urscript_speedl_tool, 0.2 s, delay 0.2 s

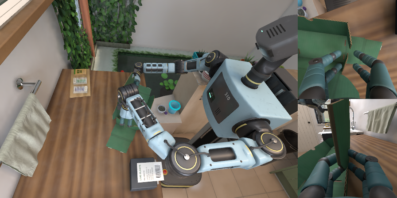R -1 669 599, -20 11 -97, -98 1 21, 0, tips 18 -6 130, 19 6 130, -19 7 130, -19 -5 130. L 7 642 375, 6 100 4, -17 5 -98, 28, tips 19 22 131, 19 -22 131, -19 -22 131, -19 22 131. Base. Camera 743, 14 76 63, 98 -18 0

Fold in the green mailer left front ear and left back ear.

speedl(in_tool([0.000, 0.000, 0.000, 0.00, 0.00, 0.00]), a=5) # right
rq_move(255) # right
set_thumb([0.000, 0.000, 0.000]) # right
set_index([0.000, 0.000, 0.000]) # right
set_middle([0.000, 0.000, 0.000]) # right
set_ring([0.000, 0.000, 0.000]) # right
speedl(in_tool([0.000, 0.000, 0.000, 0.00, 0.00, 0.00]), a=5) # left
rq_move(192) # left
set_thumb([0.000, 0.000, 0.000]) # left
set_index([0.000, 0.000, 0.000]) # left
set_middle([0.000, 0.000, 0.000]) # left
set_ring([0.000, 0.000, 0.000]) # left
set_base([0.000, 0.000, 0.00])
